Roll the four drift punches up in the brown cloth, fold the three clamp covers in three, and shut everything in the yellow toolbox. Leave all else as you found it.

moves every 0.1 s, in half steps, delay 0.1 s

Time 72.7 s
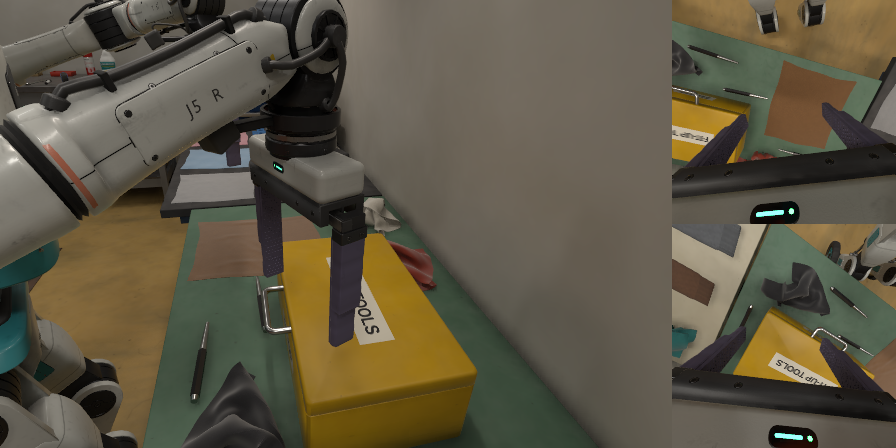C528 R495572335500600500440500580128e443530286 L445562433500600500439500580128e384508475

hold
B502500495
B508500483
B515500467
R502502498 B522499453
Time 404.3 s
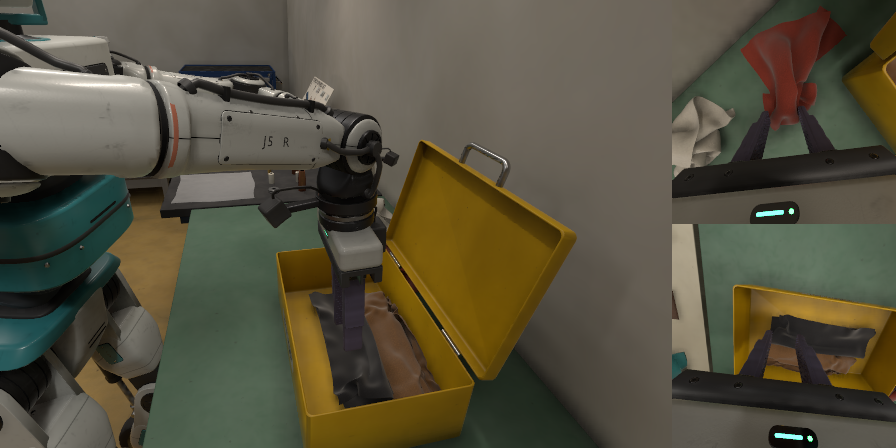C528 R508598350505600501475500597040e450515300 L524622455520598495471501404049e446544497

L504524499
L503518496500502500500
L502512498
L500506500
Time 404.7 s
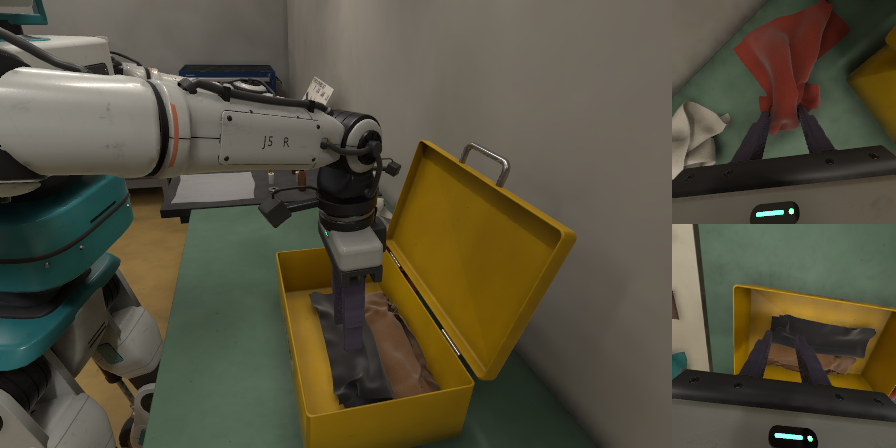C528 R508598350505600501475500597040e450515300 L525627455519598494469500405049e447547494

L500502500
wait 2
L500500500500500500490
L500500500500500500490
L500500500500500500490
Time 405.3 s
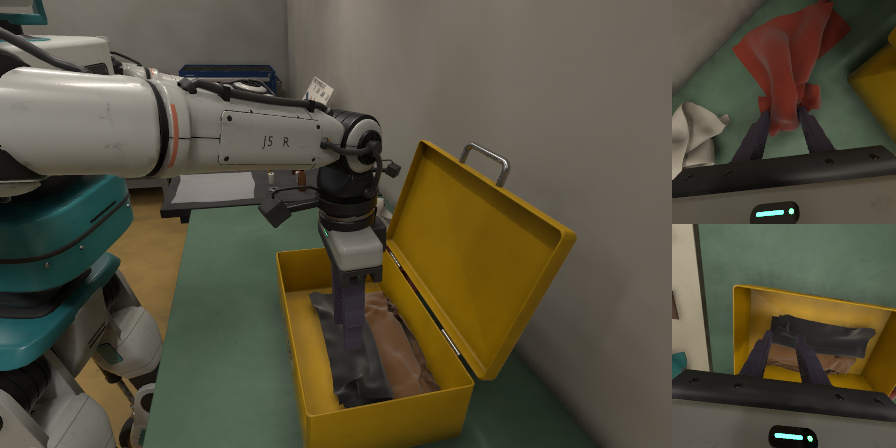C528 R508598350505600501475500597040e450515300 L525627455519598494469500405047e447547494

L500500500500500500490
L500500500500500500490
L500500500500500500490
L500500500500500500490
L500500500500500500490
hold
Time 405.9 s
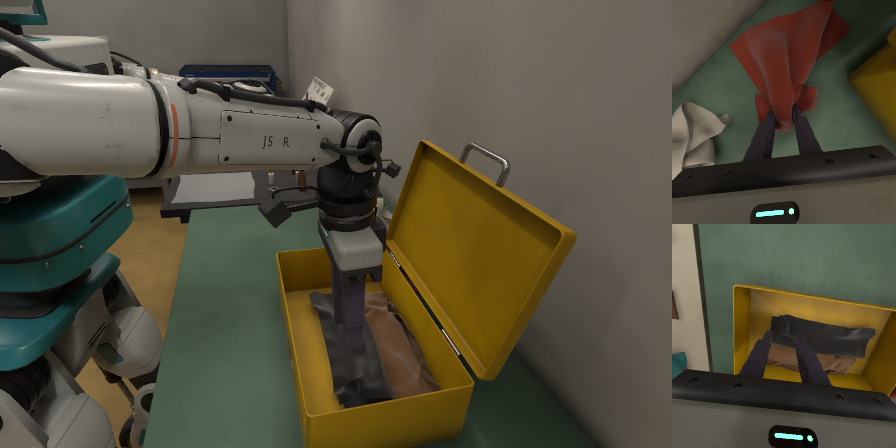C528 R508598350505600501475500597040e450515300 L525627455519598494469500405029e447547494

hold
L500500500500500500490
L500500500500500500490
L500500500500500500490
hold
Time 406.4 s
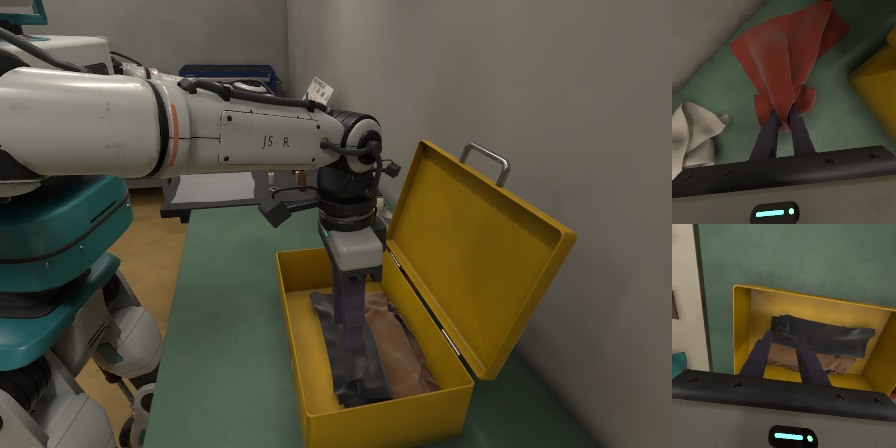C528 R508598350505600501475500597040e450515300 L525627455519598494469500405019e447547494

L500500500500500500492
L500502500500500500494
L500502500500500500494
L500504502500500500495
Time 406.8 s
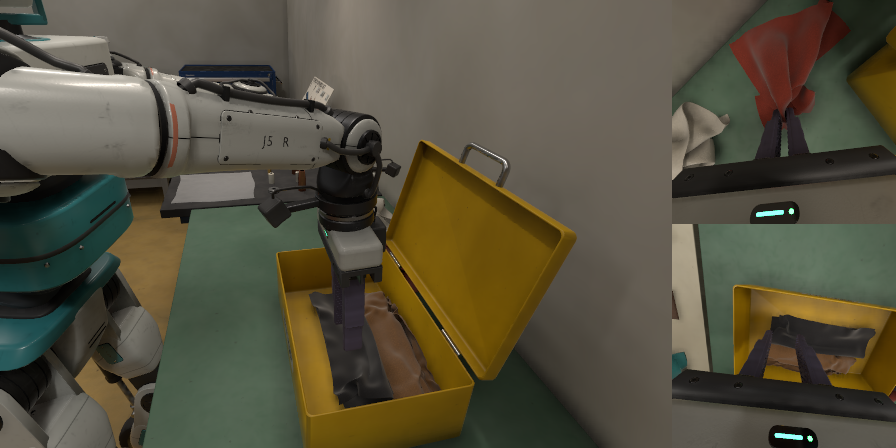C528 R508597350505600501475500597040e450515300 L525627455519598494469500405009e447547494

L500504502500500500495
hold
L500504500
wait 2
R500498502 L498502502
R500496502 L495500503
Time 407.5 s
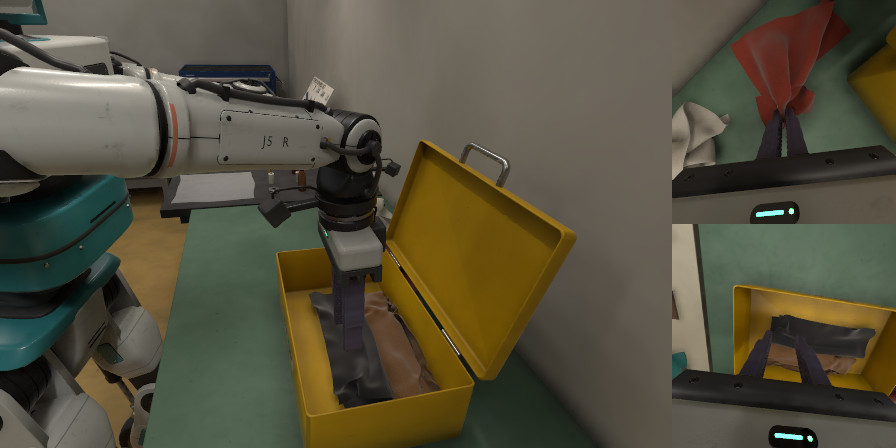C528 R508597350505600501475500597040e450515300 L525627455520598494469500405008e447547494

R500494502500496500500 L491496507502500502500
R498494502500494500500 L486492510
R498492502500492500500 L479492515502500502500
R497490504500488500500 L475492518502500502500
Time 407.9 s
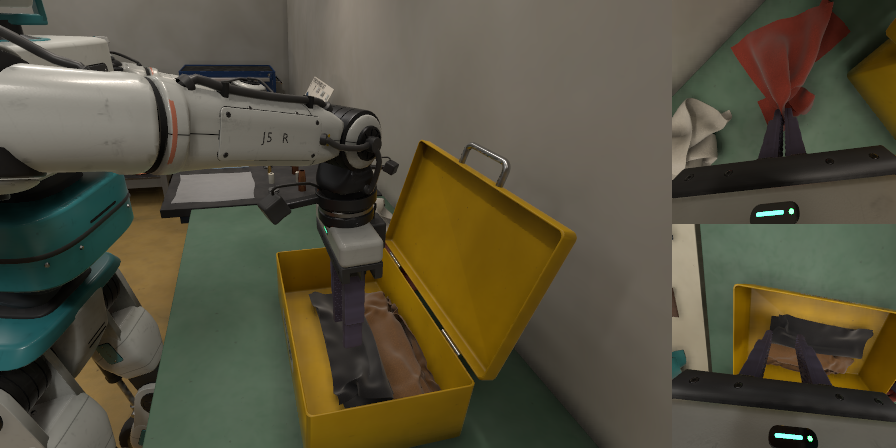C528 R508596350505600501473500596040e450515300 L523626456519598495469501405004e446546496

R495490509500482500500 L468494521501498504490
R494490513498478500497 L461498526501496506500
R491490519498472498500 L453500531501492506500e476490535
R488490526498468500500 L445500530503488507500e474486536
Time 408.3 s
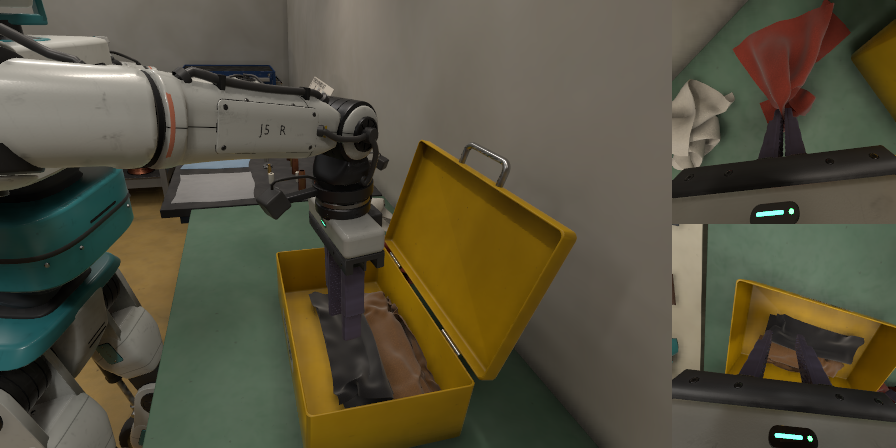C528 R507594352505600501461501592040e450514300 L516624461516599496470501405004e442545503

R487492530498466500500e504492515 L444500524503484509500
R487494534498464500500e505490517 L445502518501484508500
R484498536498464500500e507494517 L446500510499484508500
R482500536498466500497 L445500502499484508500
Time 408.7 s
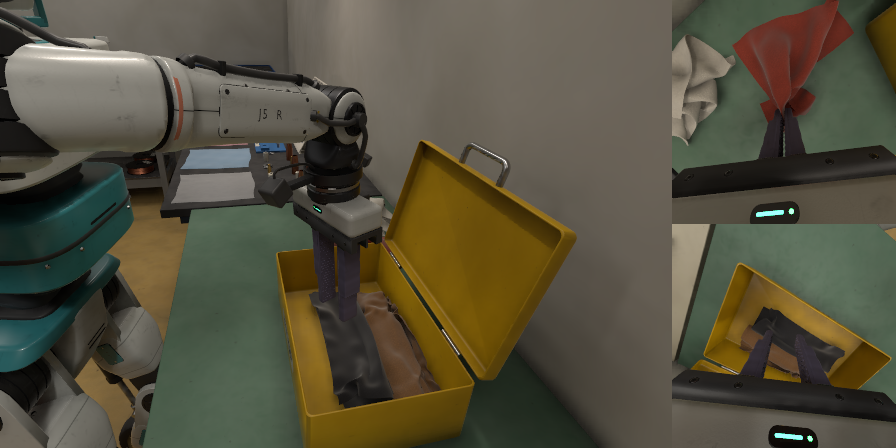C528 R504592359505600501438502578037e451513303 L504624467512599499481502402004e436543510

R484502540500466500500 L444500497500484510500
R483502544500466502500 L444502495500482510500
R481500546498466502500 L444502495498482510500
R478498549498466500500 L442500493499482508500
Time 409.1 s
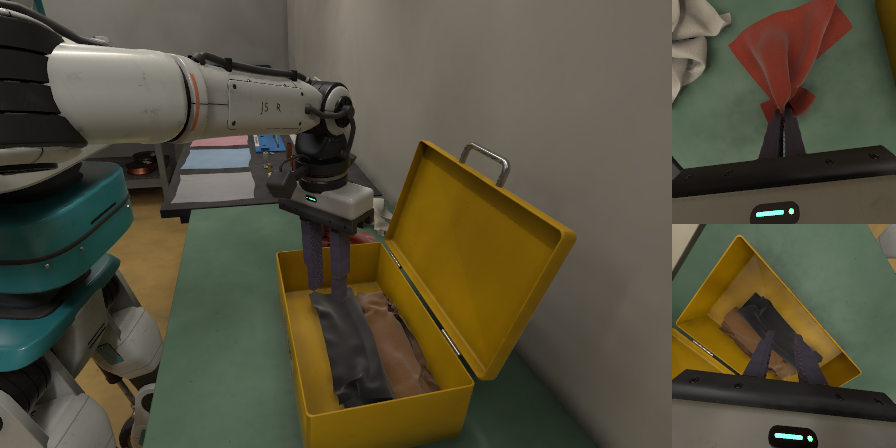C528 R500593368505600501419503559034e453513307 L491624467506600500494501400004e431543515

R478500551498468500500 L441500491499482506500
R478500551498468502497e511496536 L439500489501484506500
R480500553500468502500e510496538 L439500487499486506500
R479500555500468502500 L437502486499488504500
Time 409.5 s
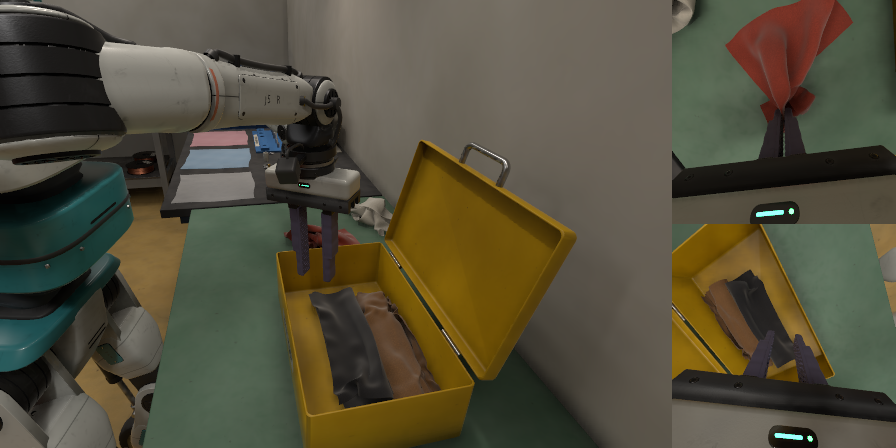C528 R495592379504600500407503536034e455513315 L478624465502600500507500400004e426543518

R477502557500468500500 L436502484500490502500
R476504561500468500500 L434502482500490500500
R474506563500470502500 L432502479500490502500
R474508565498470502500e508504556 L431502477500490502500
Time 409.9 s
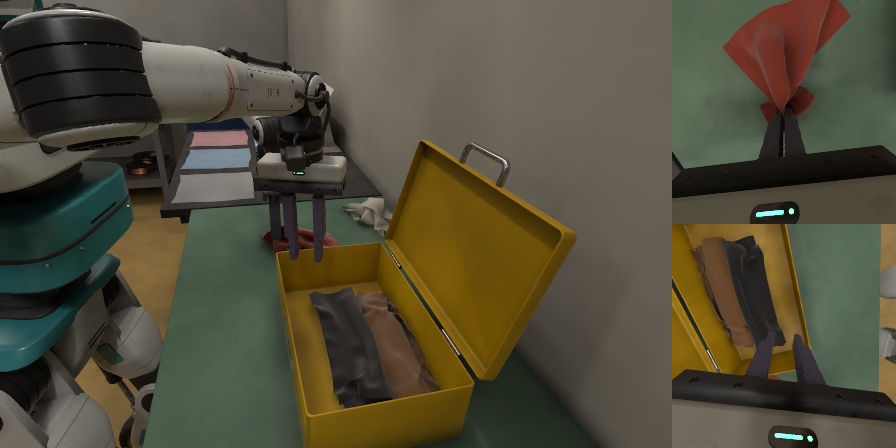C528 R490593392503600501401503512031e457514324 L464624461501600500515500401004e421543522

R475510567498470502500e505504559 L429502475500492502500
R475510569500472502500e503510557 L429502475500494502500
R476508561502474502500e502510551 L439502476500494502500
R480506552500478500500 L448502480500494500500
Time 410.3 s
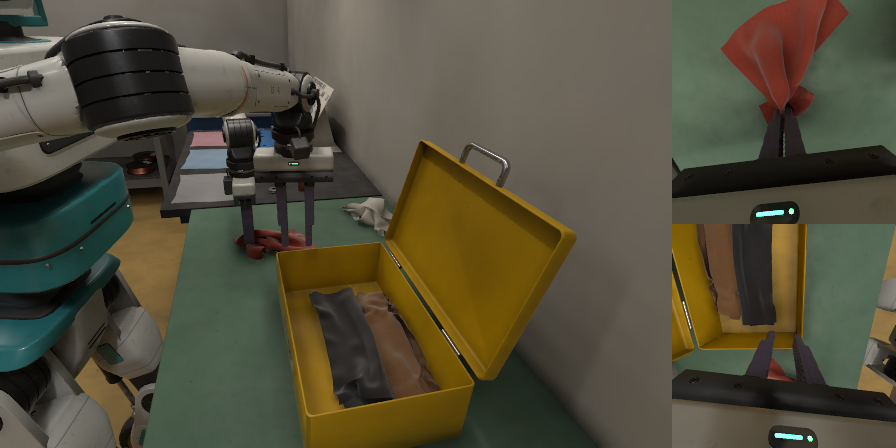C528 R484595407501600500401501489031e459516337 L448625456500600500522500402004e418544523

R486506538500486500500 L460502484
R490506527502490500500 L471500489
R496502514 L487500494
R499500504500498500500
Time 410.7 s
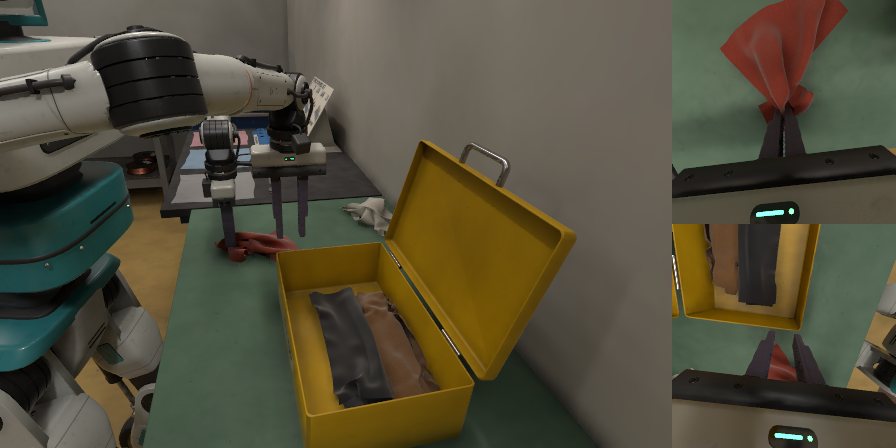C528 R481596416500600500403500476031e459517345 L439625452501600500524500403004e418546523

hold
hold
L499500494
L498502488500504500500e513498496
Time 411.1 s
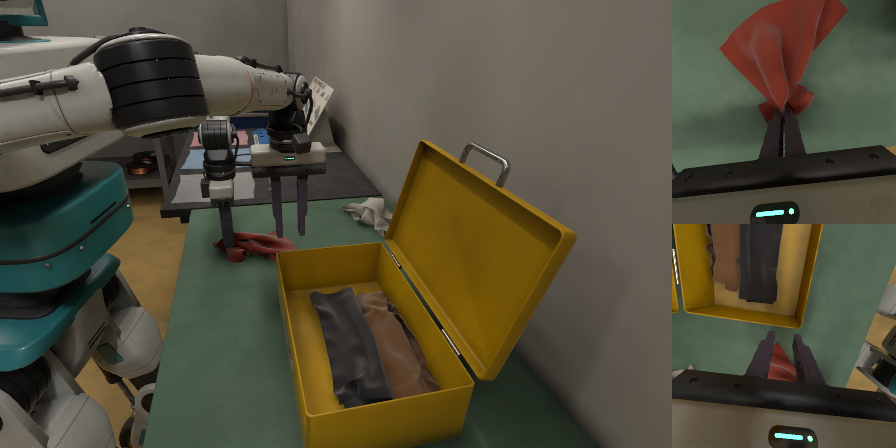C528 R481596417500600500403500475031e459518346 L438625452500600500524500403004e418546523

L499502484500506500500e520498489
R500500500 L499500480500508500500
L498502475500510502500
L498502473500510502500
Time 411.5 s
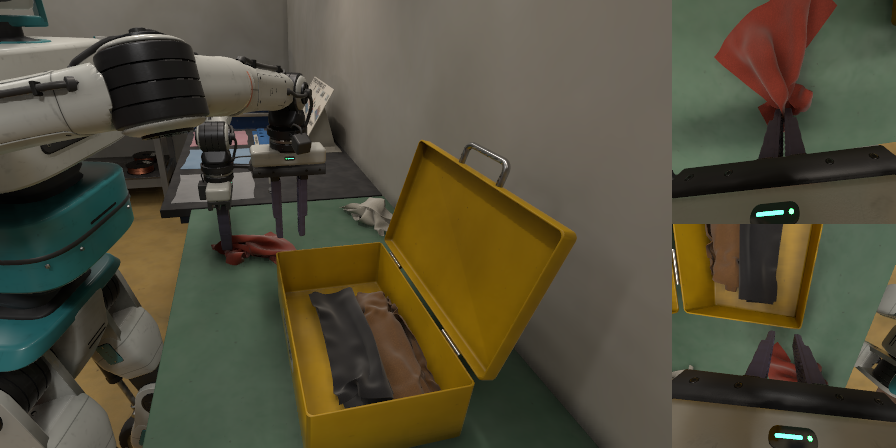C528 R481596416500600500403500475031e459518345 L438625448500600501520500402004e422546521

L500502476498508500500
L499502478498508500500
L499502482500506500500
L500502488500504500500
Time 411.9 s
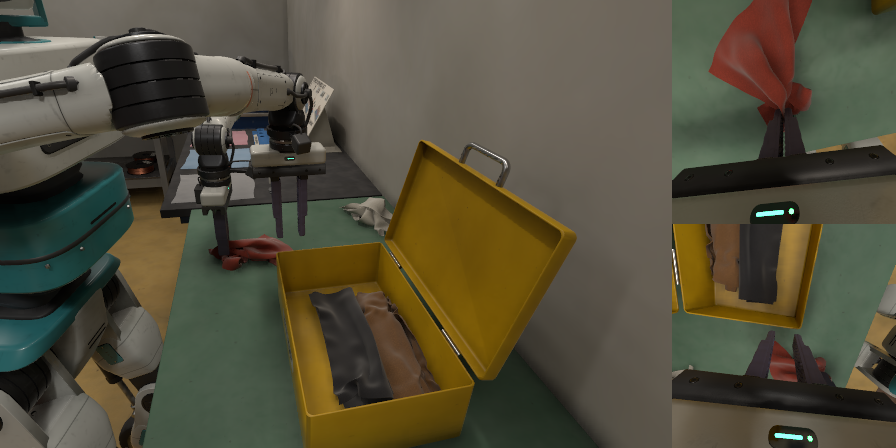C528 R481596417500600500403500475031e459518345 L438625443500600500513500401004e427548517

hold
hold
L500500500
hold
L500500500500500500510
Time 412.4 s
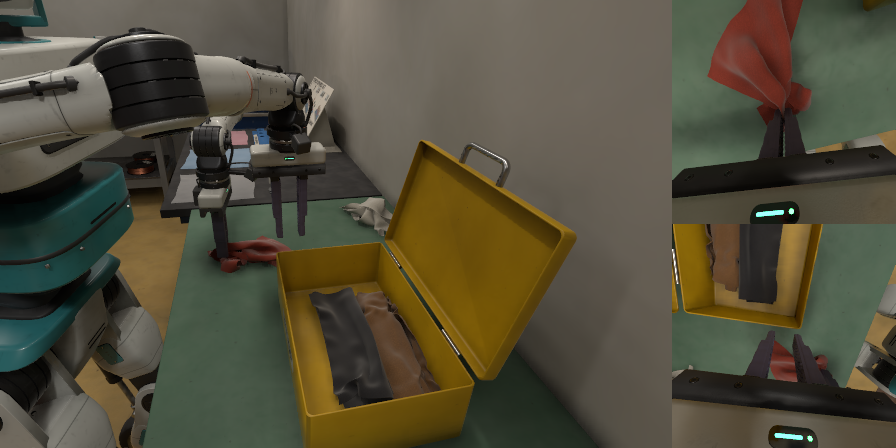C528 R481596417500600500403500475031e459518345 L438625441500600500511500401004e429548515

L500500500500500500507
hold
hold
hold
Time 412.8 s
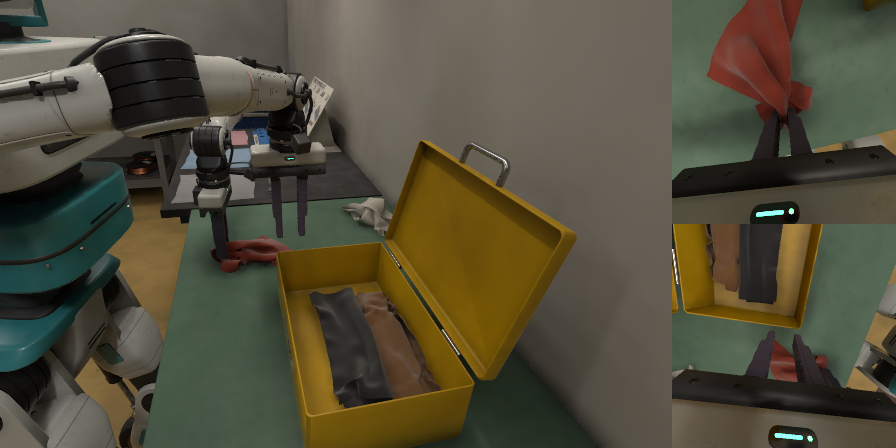C528 R481596417500600500403500475031e459518345 L438625441500600500511500401013e429548515

hold
L500500500500500500497
hold
L500500500500500500521
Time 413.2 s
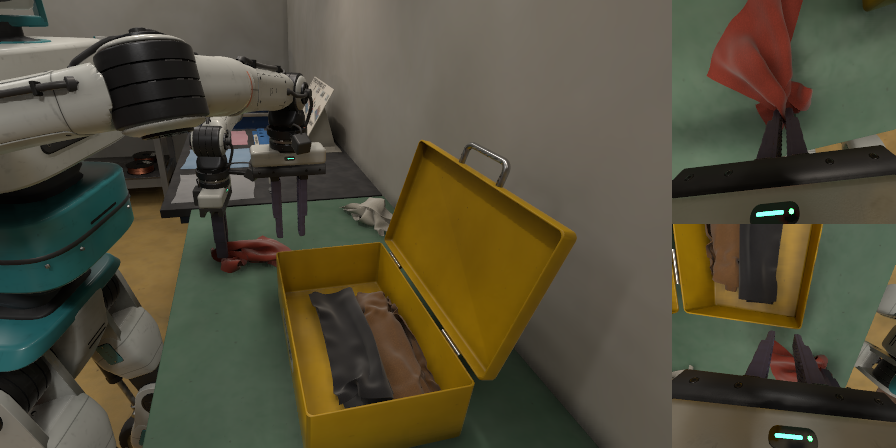C528 R481596416500600500403500475031e459518345 L438625441500600500511500401007e429548515

hold
L500498500500500500529
L500496500
L500494500500500500530
L500484502500498500500
L501472506500494500500
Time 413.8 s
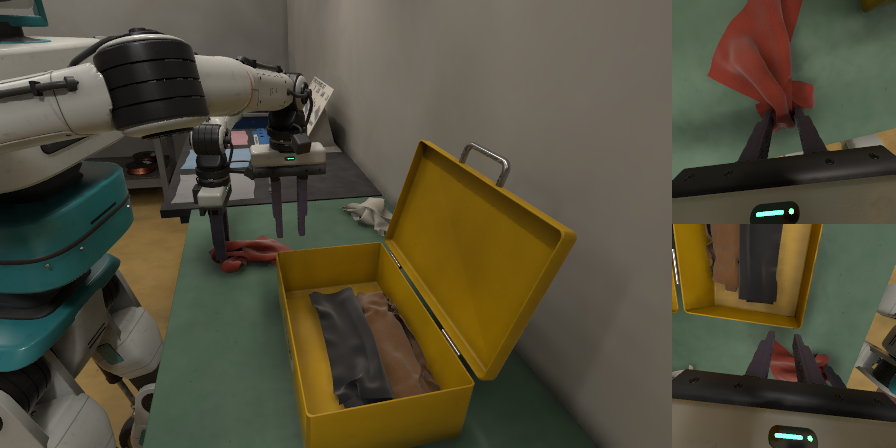C528 R481596416500600500403500475031e459518345 L438624441500600500511500401037e429548515

L503460509500490500500
L502450510500490500500
L502454510500490500500
L503466507500492500500
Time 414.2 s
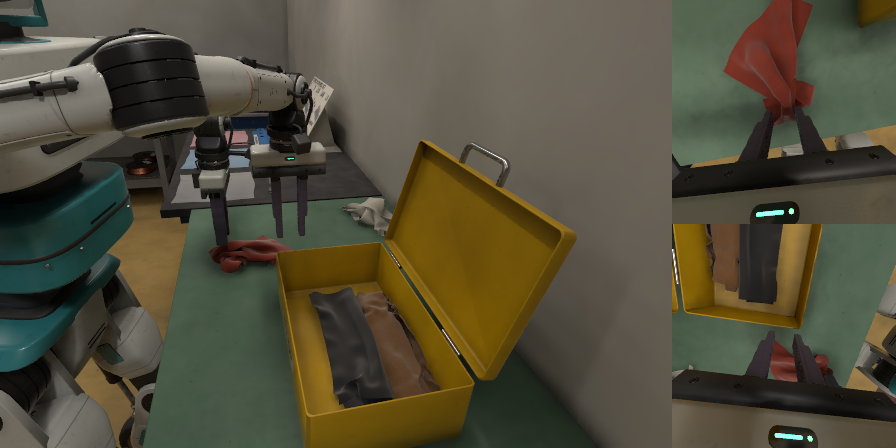C528 R481596416500600500403500475031e459518345 L438614443500600500518500402037e427543517

L501482504
hold
hold
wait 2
B500500501
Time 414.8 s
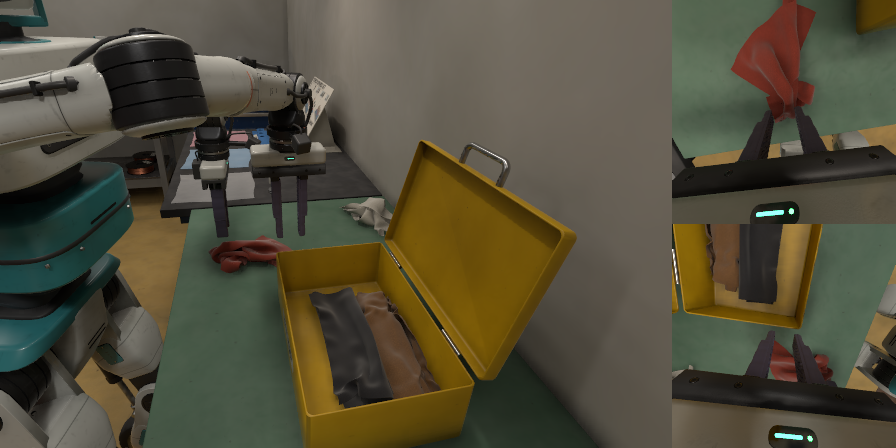C528 R481596416500600500403500475031e459518345 L438611444500600500521500402037e427541518

B500500511
B500500528
R500500502 B500500543
R499500504 L500500502500498500500 B500500551
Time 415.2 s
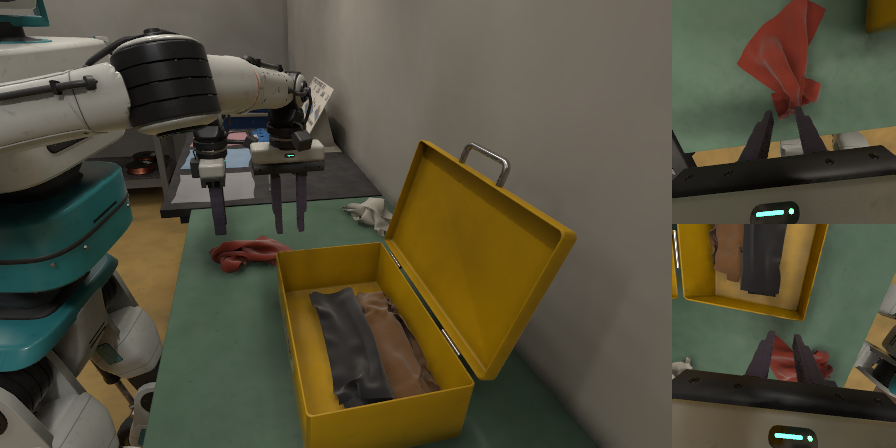C528 R479596423500600500405500470031e461518349 L435611448500600500526500403037e422541521

B500500549
B500500537
R500500498 B500500519
hold
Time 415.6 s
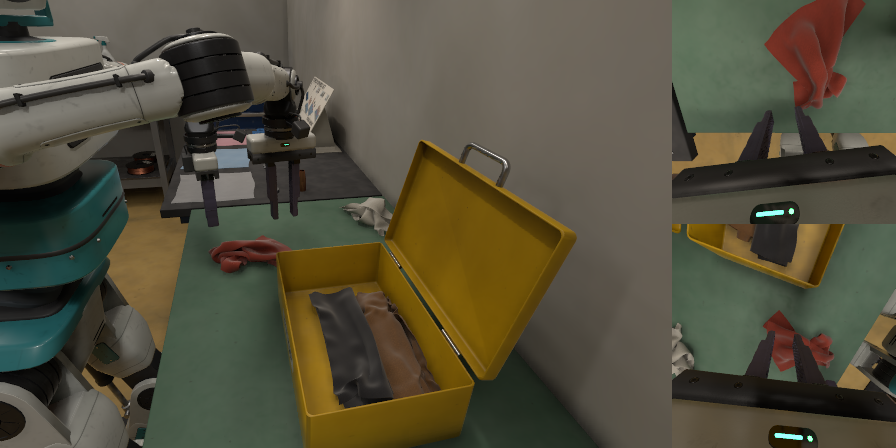C528 R475596438500600500410500457031e466518363 L428611456500600500540500408037e403541527

R503500496 L500500498
hold
hold
hold
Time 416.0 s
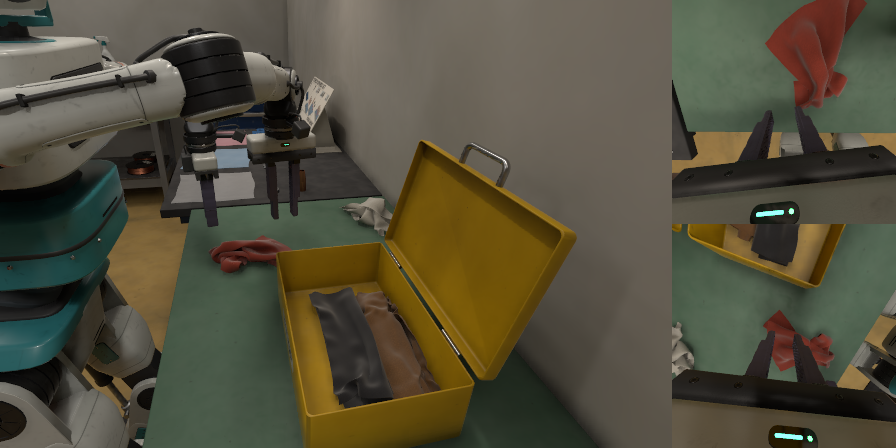C528 R475596437500600500409500457031e467518363 L428611456500600500539500408037e403541527

R500500498 L502500502500494500500
R503500496500502500500 L505500507500488500500
R503502496500504500500 L506500511500480500500
R503502494500506500500 L508500513500474500500
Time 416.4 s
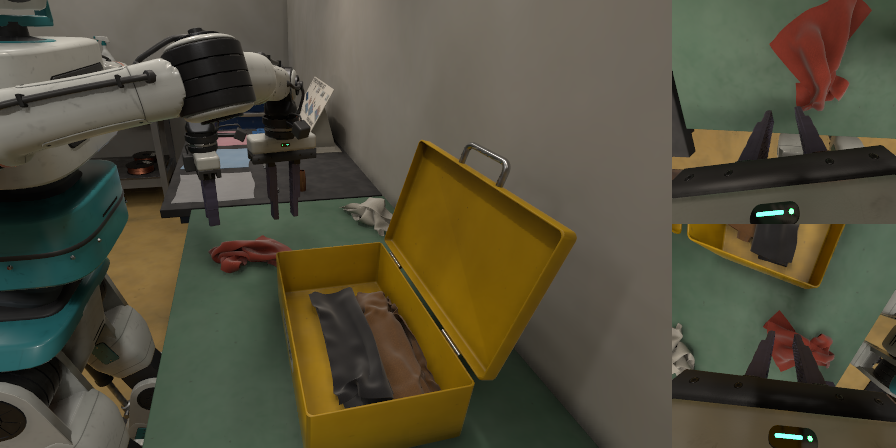C528 R475596437500600500409500458031e467518363 L429611457500600500546500411037e402541527

R503502492500506500500 L510500514500470500500
R505502493500506500500 L512500516500468500497
R505502493500506500500 L512500516500466500500
R505504493500506500500 L512500514500466500500
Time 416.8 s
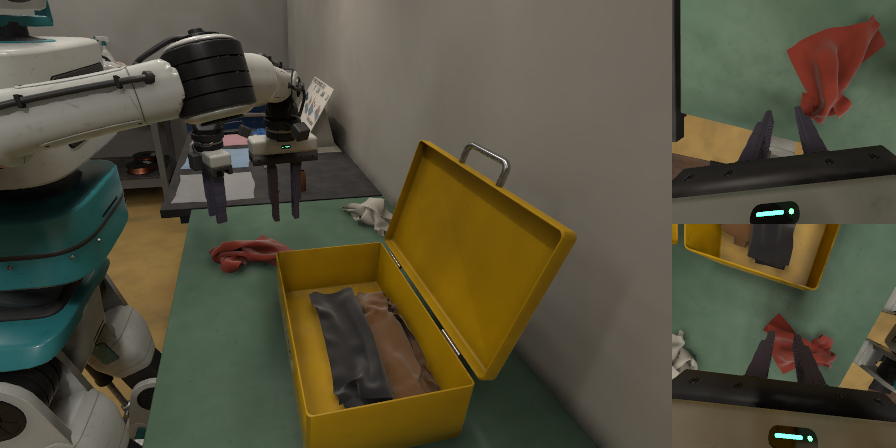C528 R476597435500600500407500463031e467518361 L431611461500600500565500424037e399541528

R505504493500506500500 L512500514500466500500
R503504494500506500500 L512500514500466500500
R503502494500506500500 L512502512500466500500
R503502492500508500500 L514502512500466500500
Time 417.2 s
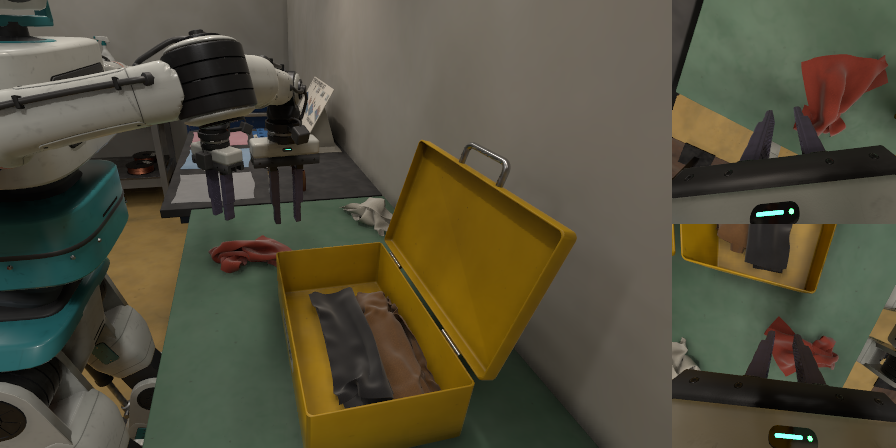C528 R477598434500600500406500467031e468518360 L434611464500600500583500444034e397541529

R505504493500508500500 L515500510500466500500
R505504495500506502500 L515498508500468500497
R505504495500508502500 L515500508500468500500
R505504495500508500500 L515500506500466500500
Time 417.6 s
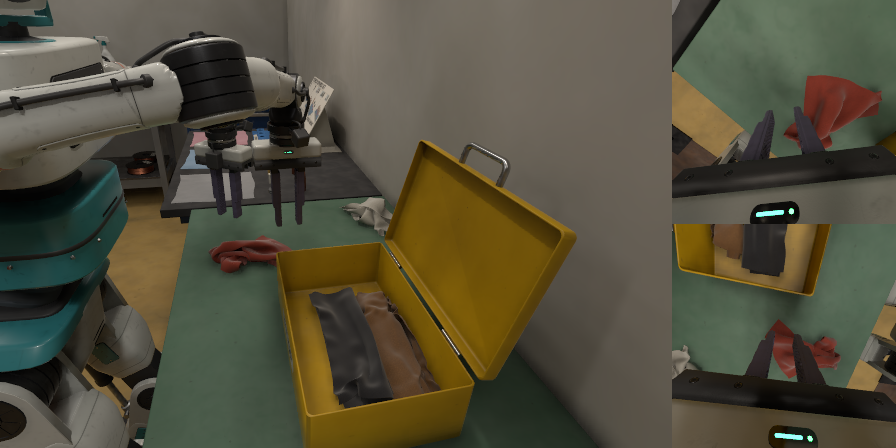C528 R478598432500600500404500472031e468518359 L437611466500600500595500468034e397542530

R503504494500506500500 L516500504502466500500
R503504494500508500500 L516502504502466500500e511498496
R505504495500508500500 L516502502500466500500e509494497
R505504495500508500500 L518502503500466500500
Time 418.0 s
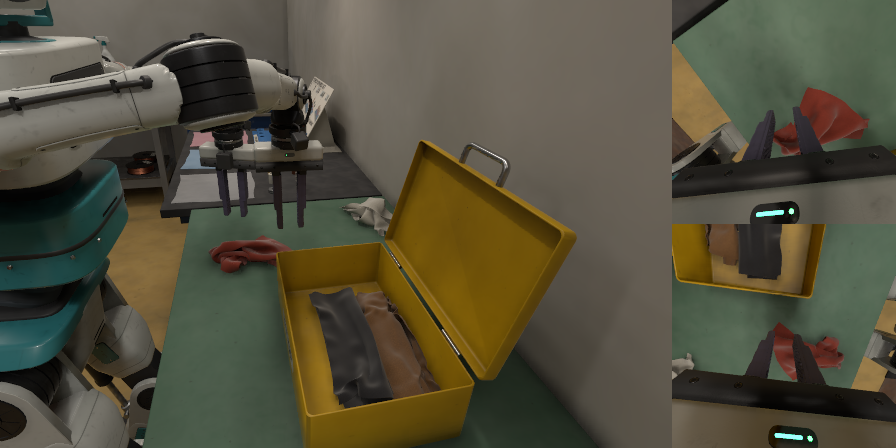C528 R479599431500600500402500479031e468519358 L440611467500600500600500494031e398542529

R505504495500508500500 L520502503500466500500
R505506495500508500497 L520504503500466500500
R505506495500508500500 L518506503500468500500
R505506495500508500500 L520506503500468498497
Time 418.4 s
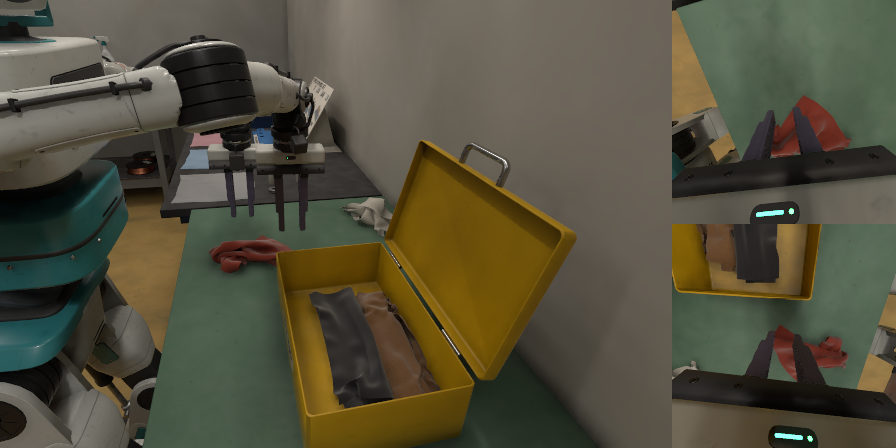C528 R480600430500600500401500485031e469519357 L445612468499600500598501521031e400542528

R505506495500508500500 L520506501500466498500
R503506494500508500500 L518508501500466500500
R505506495500508500500 L518508501500466500500
R505506497500508500500 L518508501500466500500
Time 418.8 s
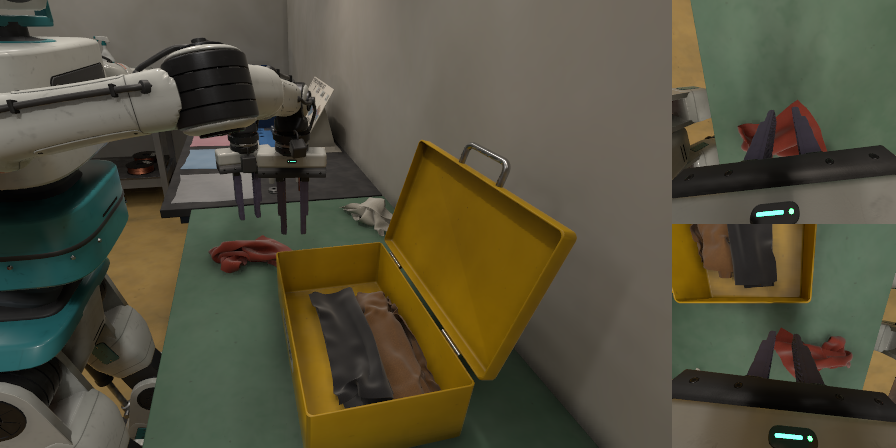C528 R481602428500600500400500491028e469520356 L449614468500600500589500545028e402543527

R505506497500508500500 L516510499500466500500
R505506497500510500500e500498500 L516512499500466500500
R507506497500510500500e498492500 L514512498500468498500
R507506497500510500500e500498500 L512514498500468498500
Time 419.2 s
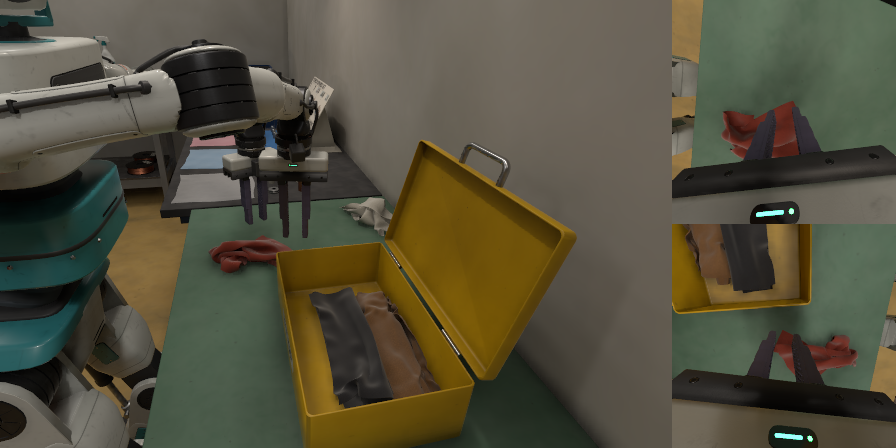C528 R482603428500600500400500498028e469520355 L453616468500600500574500567028e405545525

R505508497500510500500 L510520498500470500500
R504508499500508500500 L509526495500472500500
R502506498500506500500 L507526495500478500500
R502504500500504500500 L505520497500486500500
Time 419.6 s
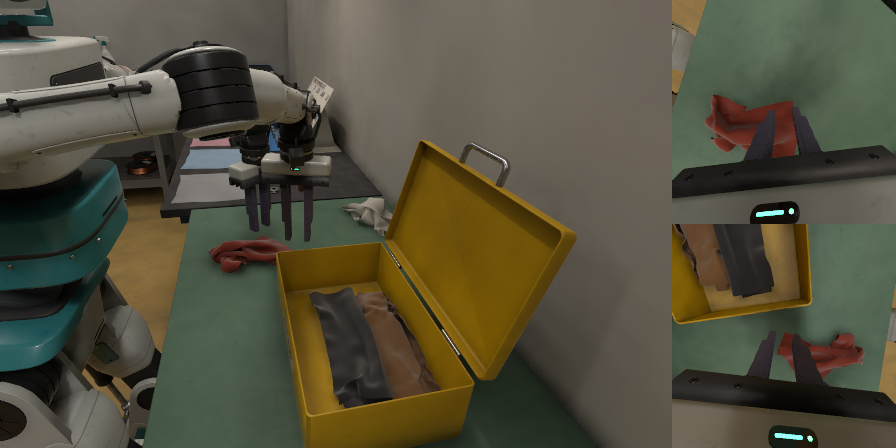C528 R483605427500600500400500505028e469520355 L455621467500600500557500582028e406547524

L502510498500492500500
R500500500500502500500
hold
hold
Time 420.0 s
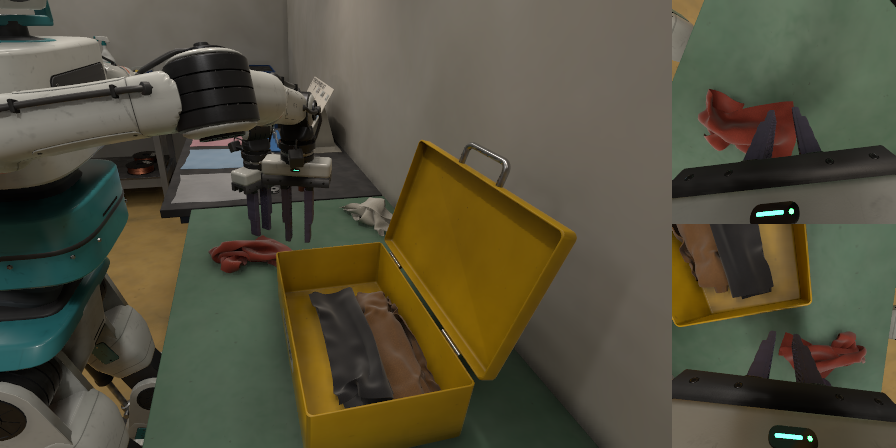C528 R483605427500600500400500507028e469521355 L455623467500600500552500585028e407549523

L500504500
L500510500
L498514500
L498516502
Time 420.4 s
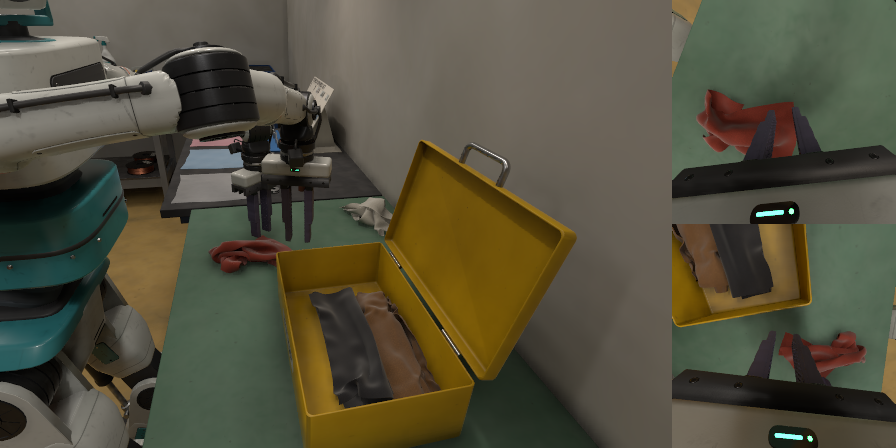C528 R483605427500600500400500507028e469521355 L455624467499600500553500585028e407549523

L500518502
L502518502
L500514500
L500510500
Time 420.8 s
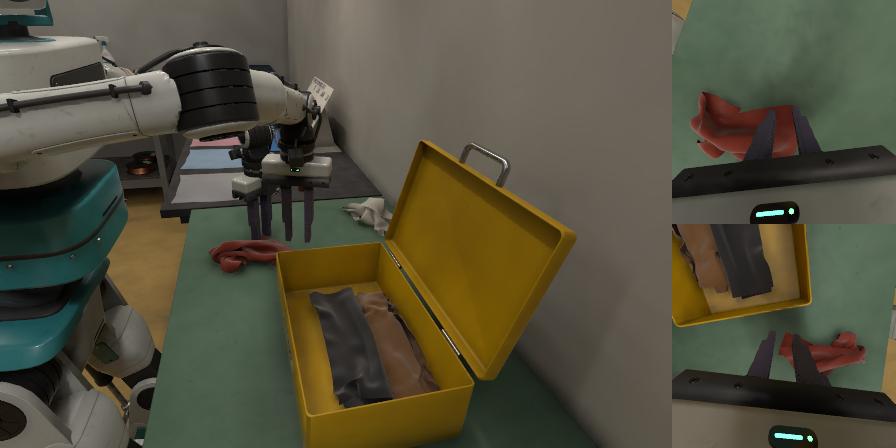C528 R483605427500600500400500507028e469521355 L455628467499600500553500585028e407551523

L500508500
hold
L500504500
hold
L500504500
hold
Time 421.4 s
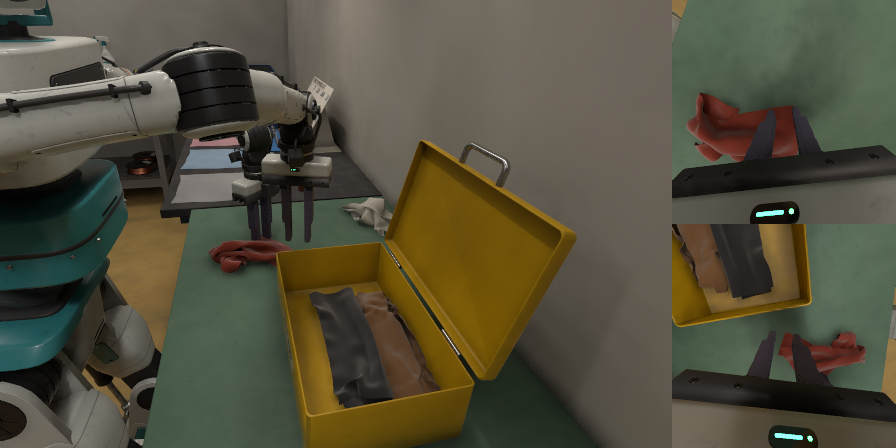C528 R483605427500600500400500507028e469521355 L455630467500600500553500585028e406552523

hold
L500504500500500500496
hold
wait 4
L498504500500500500496
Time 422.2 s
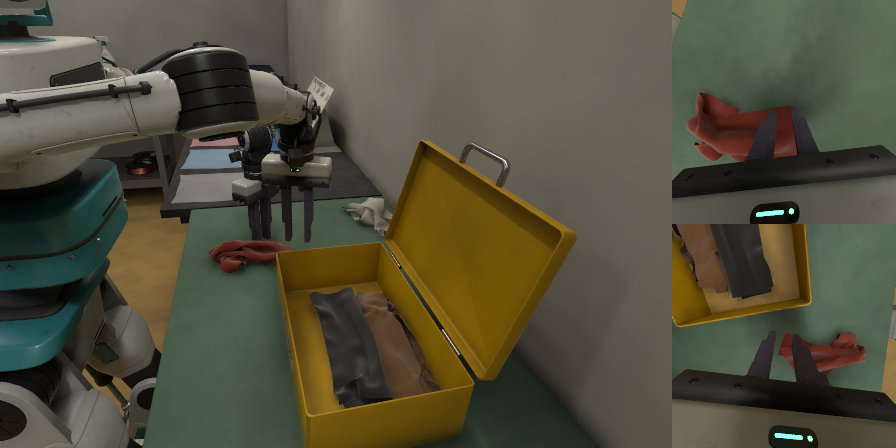C528 R483605427500600500400500507028e469521355 L455630467500600500553500585024e406552523

L498504498
L496504497500500500497e502496500
L497504495e504492501
L496504497500500500496e500496502
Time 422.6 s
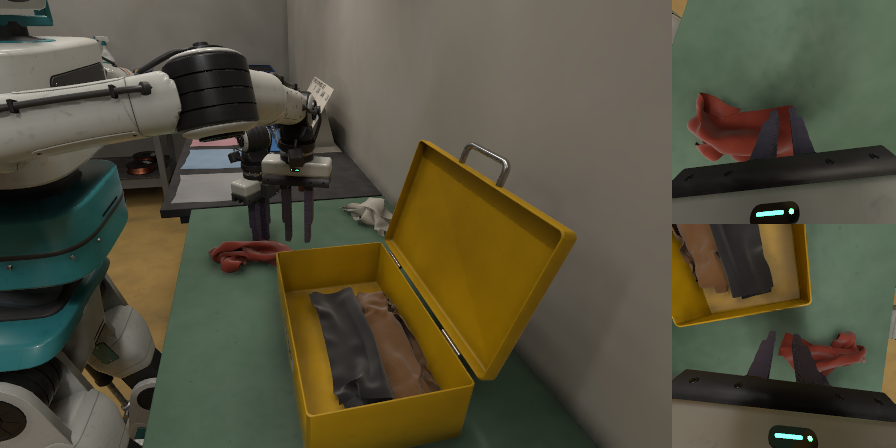C528 R483605427500600500400500507028e469521355 L455630466500600500553500585018e407551523

L497504495e500506498
L496504497500500502497e500502500
hold
hold
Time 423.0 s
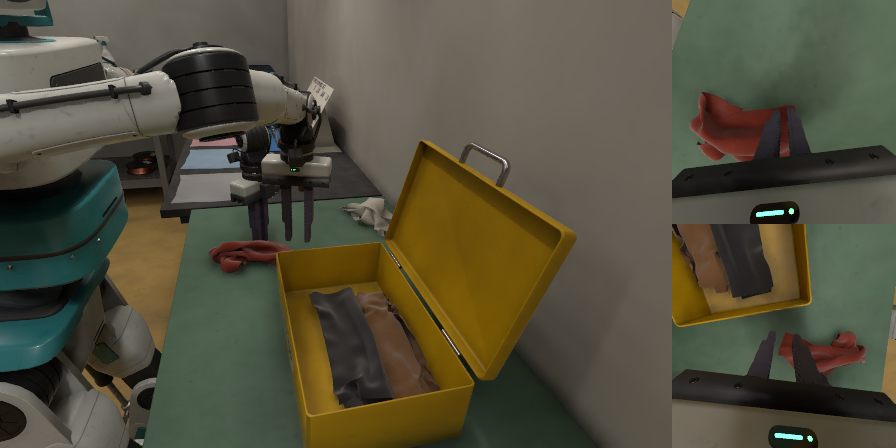C528 R483605427500600500400500507028e469521355 L455630466500600500553500585012e407551523

hold
L498504500500500500494
L498504500500500500494
L500504502500500500495
hold
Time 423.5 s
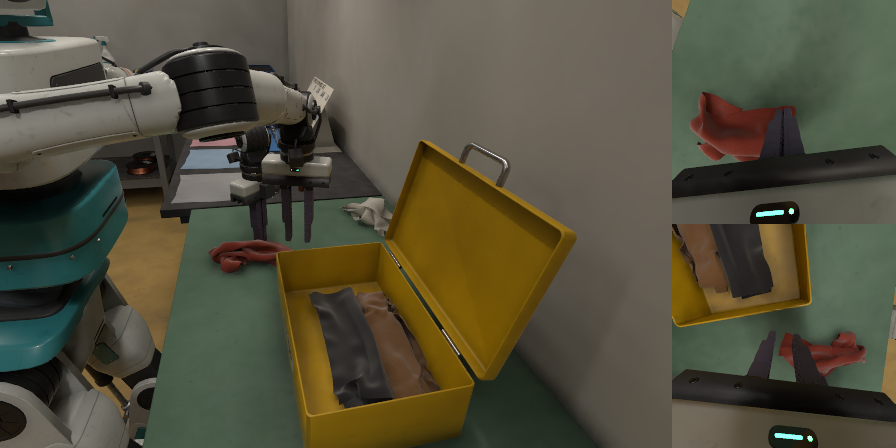C528 R483605427500600500400500507028e469521355 L455630466500600500553500585002e407551523

hold
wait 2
L498504500
hold
hold
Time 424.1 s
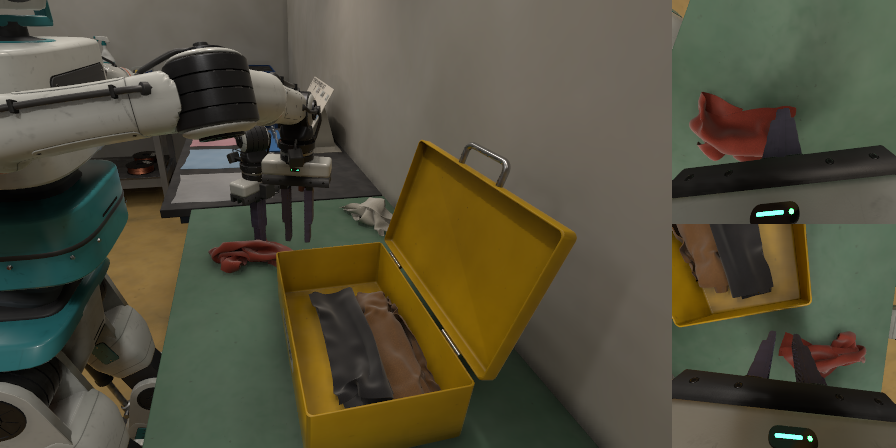C528 R483605427500600500400500507028e469521355 L455630466500600500553500585000e407551523

L500500502
L500494502500500502510
L500490502500500500509
L502488500500500500521
L502488500
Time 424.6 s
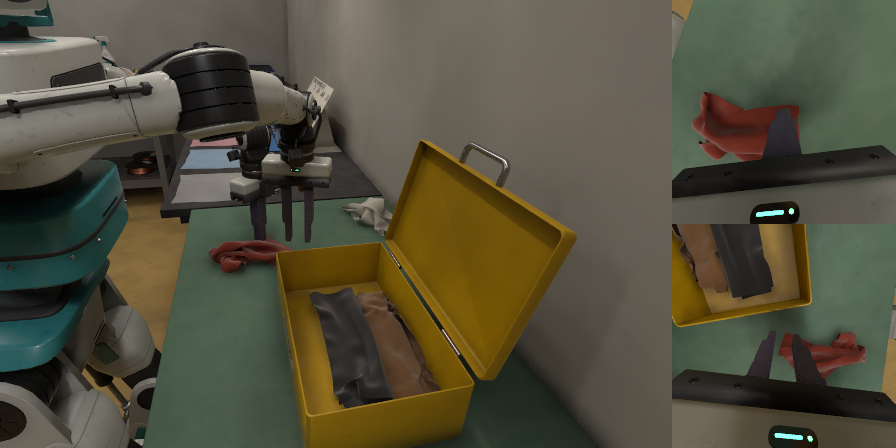C528 R483605427500600500400500507028e469521355 L454628466500600500553500585000e407550523

L500490500500500500533
L498494500
L500496500
hold
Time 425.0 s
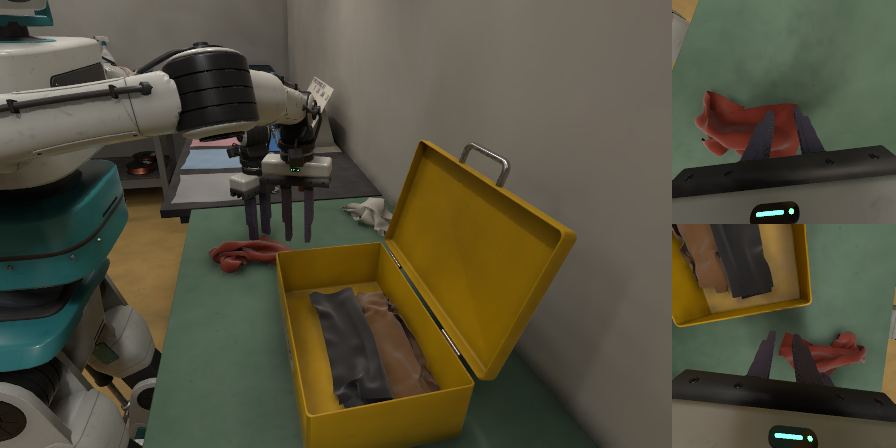C528 R483605427500600500400500507028e469521355 L454626466500600500553500585033e407549523

hold
hold
L500506500
L500512500
L500516500
